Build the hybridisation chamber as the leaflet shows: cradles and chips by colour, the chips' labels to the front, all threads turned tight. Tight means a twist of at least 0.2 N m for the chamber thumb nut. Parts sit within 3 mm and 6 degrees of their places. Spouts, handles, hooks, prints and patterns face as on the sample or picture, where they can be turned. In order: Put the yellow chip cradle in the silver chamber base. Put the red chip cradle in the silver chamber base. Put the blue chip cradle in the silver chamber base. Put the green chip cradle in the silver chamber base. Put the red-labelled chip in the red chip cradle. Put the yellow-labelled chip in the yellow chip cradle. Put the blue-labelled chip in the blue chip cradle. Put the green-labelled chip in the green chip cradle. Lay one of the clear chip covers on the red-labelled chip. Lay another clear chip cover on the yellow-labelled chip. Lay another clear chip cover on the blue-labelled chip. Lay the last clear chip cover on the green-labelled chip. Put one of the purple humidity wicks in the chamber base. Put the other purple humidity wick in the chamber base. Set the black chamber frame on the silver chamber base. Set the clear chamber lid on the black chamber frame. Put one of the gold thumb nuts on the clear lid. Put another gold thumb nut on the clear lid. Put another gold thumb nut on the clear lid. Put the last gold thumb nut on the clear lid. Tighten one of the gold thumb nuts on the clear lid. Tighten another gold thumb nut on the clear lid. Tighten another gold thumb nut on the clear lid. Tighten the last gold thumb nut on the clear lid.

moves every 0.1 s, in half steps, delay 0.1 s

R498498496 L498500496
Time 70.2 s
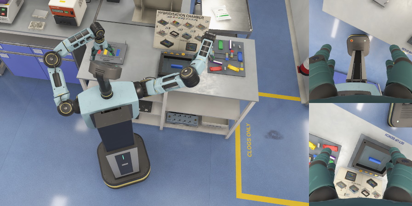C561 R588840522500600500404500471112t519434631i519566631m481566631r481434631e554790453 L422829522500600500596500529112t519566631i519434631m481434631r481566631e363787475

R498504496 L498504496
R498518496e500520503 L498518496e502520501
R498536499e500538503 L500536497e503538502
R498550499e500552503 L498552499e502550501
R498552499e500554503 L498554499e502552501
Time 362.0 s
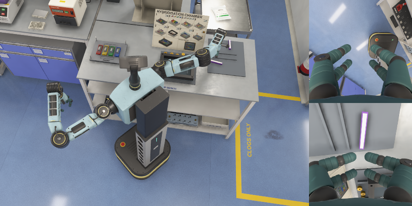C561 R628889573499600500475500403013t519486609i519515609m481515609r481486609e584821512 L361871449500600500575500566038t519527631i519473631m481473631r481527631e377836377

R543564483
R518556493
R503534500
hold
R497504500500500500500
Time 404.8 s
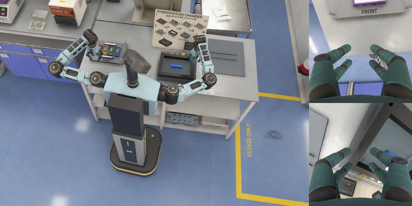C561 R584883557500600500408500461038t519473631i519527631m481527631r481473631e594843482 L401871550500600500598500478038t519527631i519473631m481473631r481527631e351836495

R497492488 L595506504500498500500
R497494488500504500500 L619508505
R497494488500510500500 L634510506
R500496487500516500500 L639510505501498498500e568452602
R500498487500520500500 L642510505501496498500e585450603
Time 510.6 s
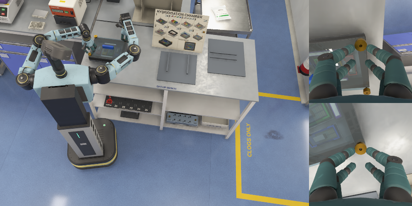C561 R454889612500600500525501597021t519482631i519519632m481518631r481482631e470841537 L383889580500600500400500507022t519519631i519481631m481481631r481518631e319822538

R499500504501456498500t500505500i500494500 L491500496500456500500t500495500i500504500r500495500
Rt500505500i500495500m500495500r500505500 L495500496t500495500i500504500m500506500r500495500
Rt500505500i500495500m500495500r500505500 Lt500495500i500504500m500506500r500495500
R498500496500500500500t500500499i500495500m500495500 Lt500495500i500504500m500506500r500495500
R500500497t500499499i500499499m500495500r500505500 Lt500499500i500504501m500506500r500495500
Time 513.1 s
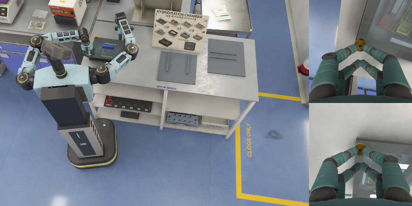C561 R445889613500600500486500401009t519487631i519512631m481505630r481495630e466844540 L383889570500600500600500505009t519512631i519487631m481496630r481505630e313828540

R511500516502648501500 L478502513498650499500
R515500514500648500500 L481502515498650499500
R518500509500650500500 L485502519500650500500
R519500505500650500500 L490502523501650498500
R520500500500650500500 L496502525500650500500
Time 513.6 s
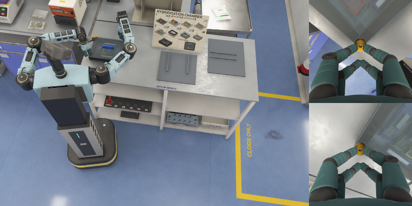C561 R448889617500600500406500467009t519487631i519512631m481505630r481495630e463844542 L378889573500600500550500413009t519512631i519487631m481496630r481505630e309830540

R519500495500650500500 L502502524500650500500
R518500489500650500500 L507502523500650500500
R517500485501642498500i500464476m500470477r500530478 L510502520500640500500t500474486i500535477m500531477r500469478
R511500488501600498500t500517491i500472483m500478485r500521485 L509500512500600500500t500481491i500527485m500522485r500478486
Rt500505497i500491495m500497496r500503496 Lt500495497i500510495m500503496r500497497
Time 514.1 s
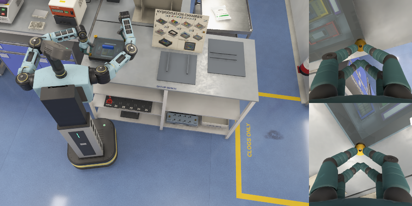C561 R452889616500600500427500569009t518487631i519512631m481505630r481495630e464845541 L378889578500600500446500416009t519512631i519487631m481496630r481505630e312832540

R501498496500516500500t500496500i500505499m500512501r500488501 L502500501500516500500t500505500i500496500m500488501r500511501
R498498499500498500500t500494501i500507500m500514502r500487502 L500498497500496500500t500507500i500494500m500486501r500513501
R497494500500476500500t500494501i500508501m500512502 L496496495500476500500t500507501i500492501m500488502r500511502
R493492502500454500500i500505501 L493494490501454498500t500506501i500495501
R486492505500418500500t500499500 L491494486501420498500t500501500i500498500
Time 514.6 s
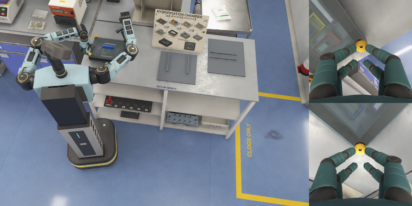C561 R453889616500600500441500581019t519482631i519517631m481516631r481484631e465846540 L379889579500600500432500427019t519518631i519483631m481484631r481516631e313832540

R481494508500388500500m500501500 L489496482500388500500
R480496507500368500500t500501500 L491496478500368500500e490488500
R479498504500362500500i500499500 L495498476500360500500t500499500e493486500
R476498499500358500500 L501498476500360500500
R475498493500358500500 L507498475500358500500
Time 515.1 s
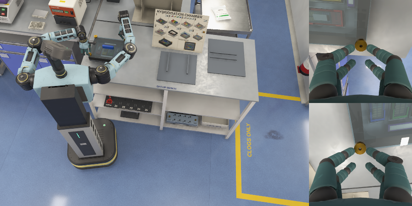C561 R450888618500600499401500516021t519481631i519519631m481519631r481482631e463844542 L378889575500600500503500400022t519519631i519481631m481482631r481518631e310830540

R476498489502358501500 L510498477500358500500
R479498484502358501500 L513500480500358500500
R483498482502358501500 L517500485500358500500
R486498479500358500500i500501500 L518500489501358498500
R491498476500358500500 L520498493501358498500
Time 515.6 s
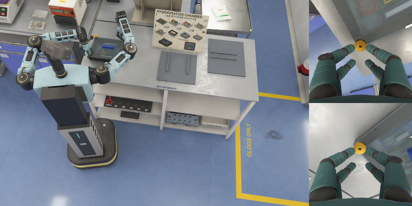C561 R445888615500600500446500416020t519482631i519518631m481519631r481482631e465844541 L381889571499600500592500462021t519519631i519481631m481482631r481518631e311828540

R494498475500358500500 L520498497500358500500
R499498474500358500500 L520498503500358500500
R504498475500358500500 L520498507500358500500
R510498477500358500500 L517498511500358500500
R513498480500358500500 L512498514500358500500
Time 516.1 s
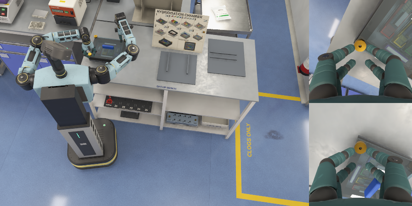C561 R445888611500600500536500407021t519482631i519519631m481519631r481482631e468844538 L385889571500600500585500553021t519519631i519481631m481482631r481518631e316827539

R515498484500358500500 L508500516500358500500
R518498486500358500500 L504500518501358498500
R519498492500358500500 L500500520503358500500
R521498496500358500500 L494498521502358501500
R520498500500358500500 L490498520500358500500
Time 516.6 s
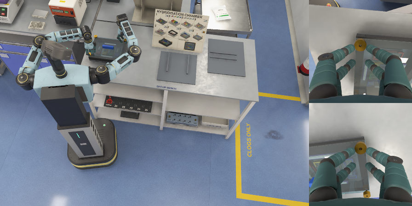C561 R449888608500600500599500485021t519482631i519519631m481519631r481482631e472843535 L387889576500600500496500600021t519519631i519481631m481482631r481518631e320826539

R519498505500358500500 L487498518500358500500e508488496
R517498511500358500500 L483500512500358500500
R515500514500358500500 L480500510500358500500
R511502516500358500500 L478502506500358500500
R505504516500364500500t500505500i500495500m500495500r500505500 L476504502500364500500t500495500i500505500m500505500r500495500
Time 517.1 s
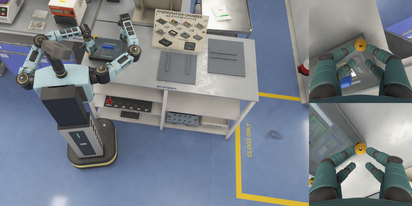C561 R453889610500600500562500578021t519482631i519519631m481519631r481482631e471842536 L385889580500600500411500547021t519519631i519481631m481482631r481518631e321823538

R503502512501398498500 L480504500500398500500
R500500507501438498500t500505500i500495500m500495500r500506500 L487502498500438500500t500495500m500505500r500495500
Rt500505500i500495500m500495500r500506500 L492500497500472500500t500495500i500505500m500505500r500494500
R498500499500490500500t500505500i500495500m500495500r500505500 L498500496t500495500i500505500m500505500r500495500
Rt500505500i500495500m500495500r500506500 Lt500495500m500505500r500495500
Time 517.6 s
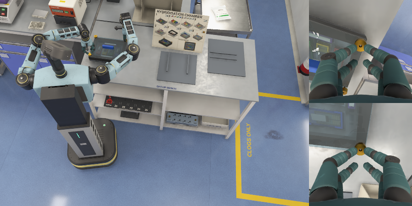C561 R454889613500600500499500600010t519487631i519514631m481513631r481487631e469842538 L382889580500600500402500481011t519513631i519486631m481487631r481513631e318822538

Rt500500499i500499500m500495500r500506500 Li500499500m500505500r500494500
Rt500500499m500495500r500505500 Lt500499500i500500499m500505500r500495500
Rm500495500r500504500 Lt500494497i500507497m500506497r500494497
R498500493500528500500t500512496i500484493m500487493r500514493 L504502498501528498500t500485492i500522490m500519489r500482489
R497500485500574500500t500520490i500472484m500475483r500526482 L512502497501574498500t500476487i500533480m500529479r500471479
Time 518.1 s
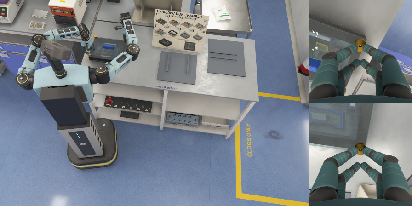C561 R454889613500600500498500600008t519488631i519512631m481507632r481494632e469842538 L381889580500600500402500479008t519512632i519487631m481493631r481506631e319822538

R493500480500616500500t500527485i500463475m500467474r500534473 L518502496501616498500t500473484i500537476m500532476r500468476
R490500477500640500500m500468476r500532475 L522502491500640500500t500473485m500531477
R484500478500648500500m500469477 L522502487500648500500
R481500483500648500500t499526485 L519502482501650498500
R478500486500648500500 L516502479501650498500
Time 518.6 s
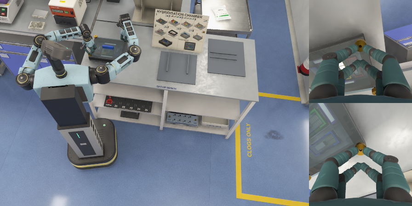C561 R453889610500600500568500573007t520489631i519512631m481505630r481496630e472842535 L385889579500600499415500553008t518512631i519488631m481495630r481505630e321824538

R474500491500650500500e496498505 L511502476501652498500
R475500496499650502500 L505502474501652498500
R474500501499650502500 L499502474501652498500
R476500505499650502500 L494502475500650500500
R477500510500650500500 L490502477500650500500
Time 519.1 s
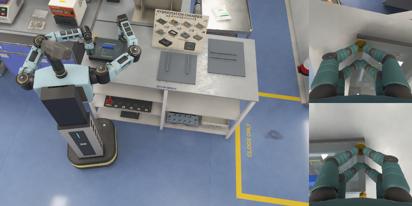C561 R448889609500600500596500472007t519489631i519512631m481505630r481496630e471843536 L387889575500600500508500600008t517512631i519488631m481495630r481505630e320826539

R480500513500648500500 L484502478500652500500
R485500516500648500500 L481502483500652497500
R488500519502650501500 L477502487500652497500
R494500521502650501500 L474502491500652497500
R500500520500650500500 L474502498501652498500
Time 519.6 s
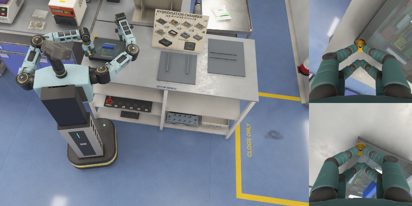C561 R445889612500600500519500402007t520489631i519512631m481505630r481496630e467844539 L384889571499600500592501538007t517511631i519488631m481495630r481505630e315827540

R504500518500650500500 L475502503500652500500
R509500517500650500500 L477502507500650500500
R512500514500650500500 L479502511498650499500
R516500509500650500500 L482502517498652499500
R518500506502650501500 L487502520498652499500
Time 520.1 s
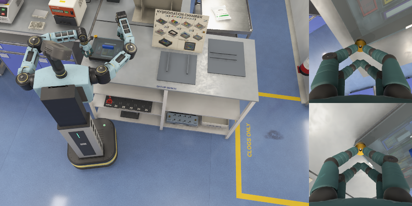C561 R447889616500600500421500439007t520488631i519512631m481505630r481496630e463844542 L380889572500600500576501435007t517511631i519488631m481495630r481505630e310829540

R520500500503650500500 L491502521500652500500
R521500496500650500500 L497502523500650500500
R520500490500650500500 L503502522500650500500
R517500485500650500500 L506502522500652500500
R512500487500622500500t499524487i500467478m500472480r500528479 L508502516500626500500t502476486i500533479m500527480r500472480
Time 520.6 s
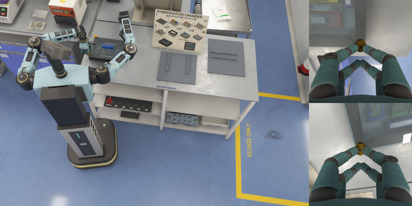C561 R451889617500600500410500543007t519488631i519512631m481505630r481496630e463845542 L378889576500600500477500403007t517512631i519488631m481495630r481505630e310831540

R506500489500576500500t499512494i500481490m500487492r500513491 L506502509500578500500t501488493i500519490m500513491r500487491
R501500496500532500500t499498499i500499498m500506499r500493499 Lt501502499i500501499m500494500r500507500
R498498499500506500500t499493500i500507500m500513501r500486501 L500500500500508500500t501507499i500493500m500487501r500514501
R497496500500486500500t499493500i500508500 L497498498500488500500t501507500i500492501m500488502r500513502
R494494501500466500500t500493501i500508501 L495494494500466500500t501507501
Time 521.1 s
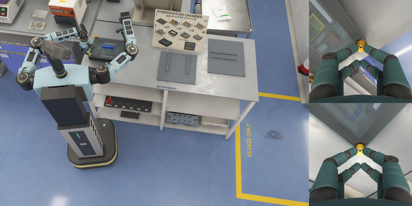C561 R453890616500600500445500584009t519486630i519512630m481510629r481491630e465846540 L379890579500600500429500430009t518514630i519488630m481491629r481509630e313832540

R490494503500436500500t500497500i500503500 L491494488502436501500t501502501
R485494506500404500500t501500500 L491494483502402501500i500499500
R482494507501378498500t500501500 L491496478500378500500t500499500
R479496504501364498500 L494496475500364500500e488484499
R476496502500360500500 L499498474500360500500
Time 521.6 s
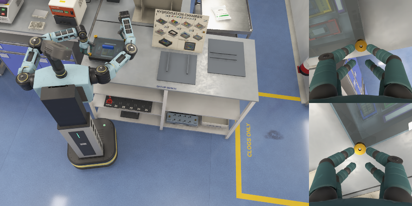C561 R451889617500600500411500546022t519481631i519519631m481518631r481482631e463845542 L378889577500600500473500404022t519519631i519481631m481482631r481518631e310831540

R475498496500358500500 L504498475500358500500
R476498492500358500500 L507500478500358500500
R478498489502358501500 L510498480500358500500
R481498483500358500500 L515498484500358500500
R485498481500358500500 L518498486501358498500
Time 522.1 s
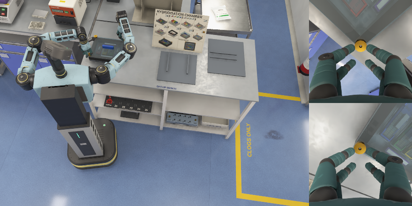C561 R447889617500600500416500446021t518481631i519519631m481518631r481482631e463844542 L379889572500600500569500428021t519519631i519481631m481482631r481518631e310828540

R488498476500358500500 L520500490501358498500
R491498476500358500500 L521500496500358500500
R497498475500358500500 L520500500500358500500
R501500476500358500500 L519498505500358500500
R505498476500358500500 L517498508500358500500
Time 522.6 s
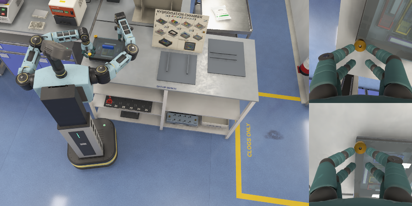C561 R445889613500600500505500400021t518481631i519519631m481518631r481482631e467844539 L384889571500600500597500524021t519519631i519481631m481482631r481518631e314827540

R510498477500358500500 L515498514500358500500
R515498481498358499500 L511498516500358500500
R517498485498358499500 L507498518500358500500
R520498490500358500500 L503500520502358501500
R520498493500358500500 L497500520502358501500
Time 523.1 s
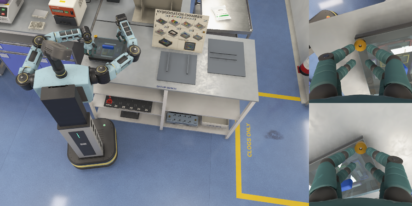C561 R447889609500600500589500455021t518481631i519519631m481518631r481482631e471843536 L387889574500600499527501596021t519519631i519481631m481482631r481518631e319826539

R521498499500358500500 L493498520502358501500
R520498503500358500500 L487498518501358498500
R518498506500358500500 L483498515501358498500
R514500511500358500500 L480500513500358500500
R512500514500358500500 L480502507500358500500
